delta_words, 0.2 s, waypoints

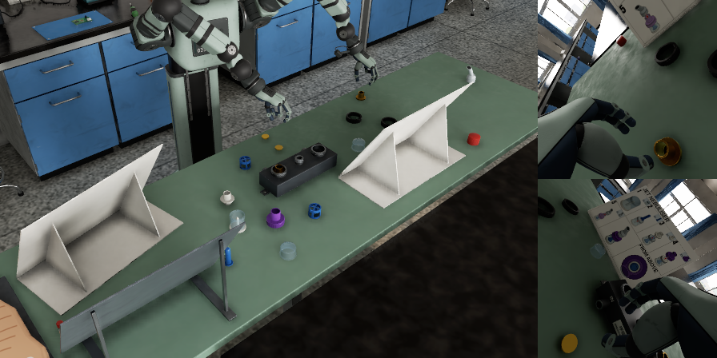R 32 971 1538, 16 98 -7, 90 -18 -39, 38, tips 13 14 104, 20 65 105, 5 64 105, -9 34 56. L 369 1020 1886, 0 100 -1, -91 0 42, 40, tips 13 -13 104, 20 -65 105, 6 -66 105, -9 -34 56. Base. Camera 1097, 0 62 78, 100 0 0

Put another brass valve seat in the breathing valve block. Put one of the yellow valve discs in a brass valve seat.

R right 3 down 38 away 4 tipaway 3 ccw 2 tipleft 8 open 1t500500500i500500500m500500500r500500500 L right 0 open 1t500500500i500500500m500500500r500500500 B500500500
